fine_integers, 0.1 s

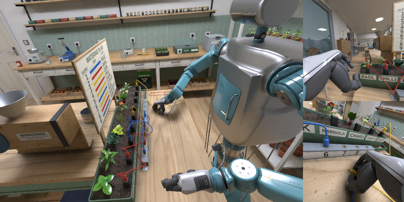R 452 -244 -2, 23 22 -95, 69 -72 0, 10, tips 18 29 107, 18 65 108, 6 43 74. L 443 334 171, 63 -43 -65, -76 -50 -41, 12, tips 17 -28 106, 17 -66 108, 6 -44 74. Base. Camera 474 597 652, 1 -84 -54, -100 3 -7
45164,-24436,-238,-27721,-11073,-4605,993,1780,2903,10665,1791,6452,10818,624,4340,7425,44295,33387,17067,23716,-15596,13138,1196,1719,-2785,10630,1738,-6570,10771,604,-4391,7390,0,0,0

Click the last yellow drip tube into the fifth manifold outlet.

44664,-25020,-346,-27714,-11072,-4603,1002,1746,2885,10600,1780,6418,10742,600,4338,7463,44323,33401,17043,23718,-15593,13137,1237,1682,-2735,10640,1706,-6570,10760,566,-4404,7319,1,-3,1
